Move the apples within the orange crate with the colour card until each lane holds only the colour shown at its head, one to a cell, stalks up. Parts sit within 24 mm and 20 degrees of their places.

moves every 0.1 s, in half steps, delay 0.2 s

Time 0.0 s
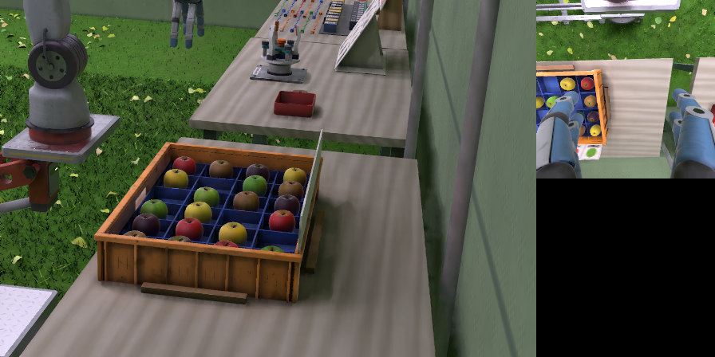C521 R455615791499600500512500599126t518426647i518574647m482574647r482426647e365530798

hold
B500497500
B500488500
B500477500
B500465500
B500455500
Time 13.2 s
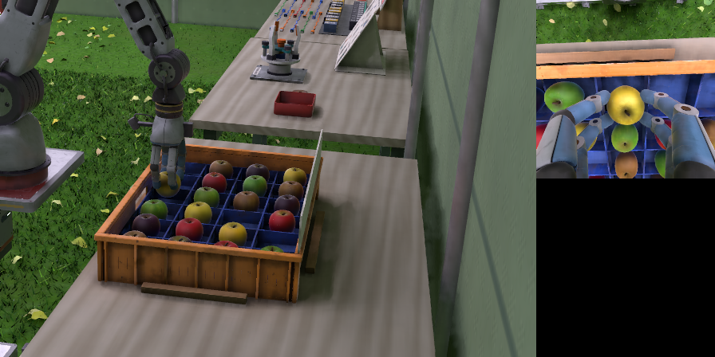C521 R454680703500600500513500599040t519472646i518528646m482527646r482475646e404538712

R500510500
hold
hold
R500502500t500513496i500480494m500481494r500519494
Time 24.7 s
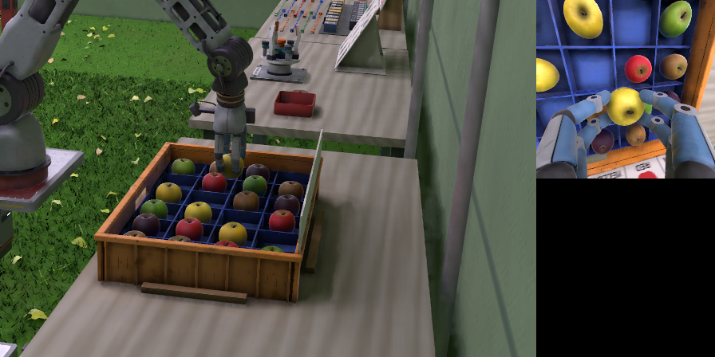C521 R484668707503597523512477597038t519473646i518526646m482526646r482472646e415543707

R464562475
R481558485
R494542495
R498524499
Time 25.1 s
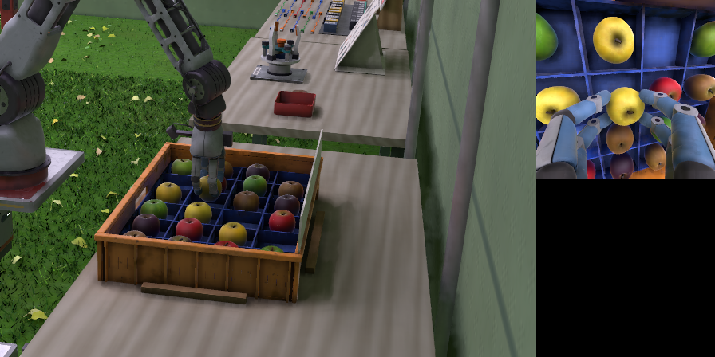C521 R476680701503597523512477597038t519473646i518526646m482526646r482472646e418546703

R500510500
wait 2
R500504500t500512496i500481494m500481494r500520494
R500506500t500504499i500493499m500493499r500507499
Rt500499500i500500501m500500501r500499500
R500504500i500501500m500501500
R499500502t500499500r500499500
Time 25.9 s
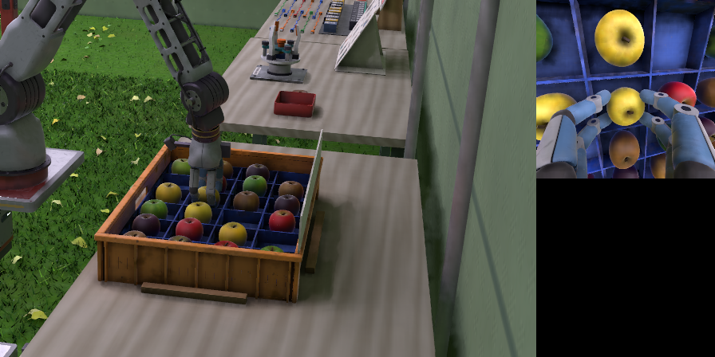C521 R476683700503597523512477597041t519472646i518529647m482528646r482471646e420547702

R500490503t500499500r500499500
R504468505494500501500t500497500i500502500m500502500r500497500
R511446509492500501500t499493500i500507500m500507500r500493500
R529446525489500501500t499491500i500510500m500510500r500491500
R549460541488500503500r500493500
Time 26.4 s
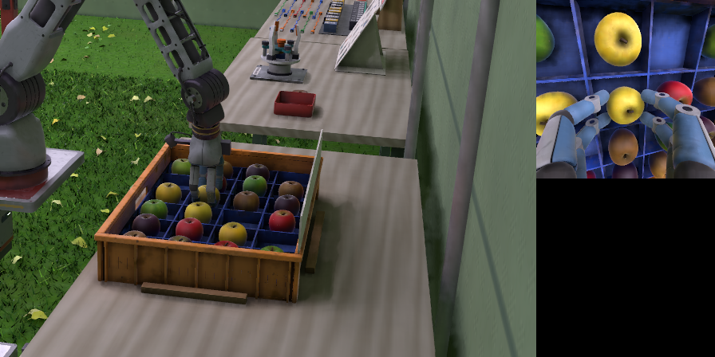C521 R476679701503598520512479597045t519469646i518530646m482530646r482469646e416544705

R561476552486500502500r500497500
R565486553486500502500
R564494555486500502500
R565498553486500502500
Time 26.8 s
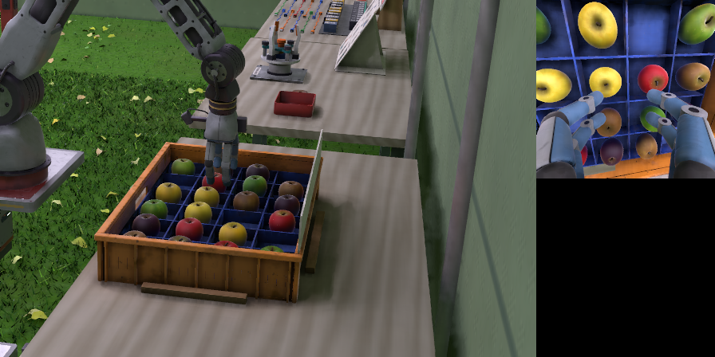C521 R487671709501599511512489599061t518461646i518539646m482538646r482461646e419545713

R560502549489500501500
R551506542493500499500
R530510526496500499500
R511514509
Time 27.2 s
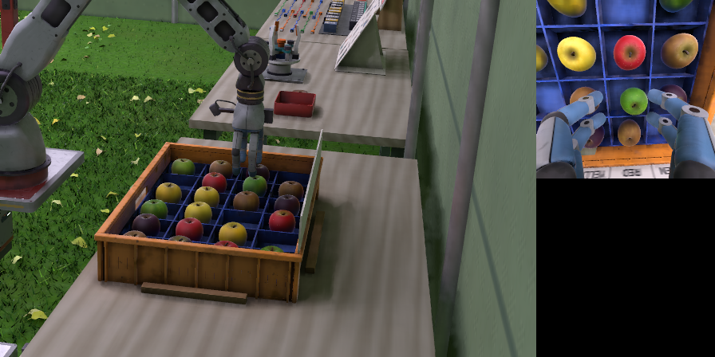C521 R500671720500600501512499599062t518461646i518539646m482539646r482461646e427551719

hold
hold
hold
hold
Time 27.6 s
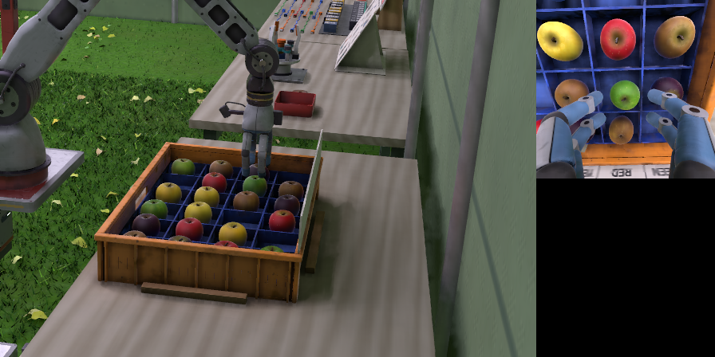C521 R502673722500600500512500599062t518461646i518539646m482539646r482461646e429552720

R500520500t500502500i500498500m500498500r500502500
R500538500t500505500i500495500m500495500r500505500
R500542500
R500534500t500504500i500495500m500495500r500505500
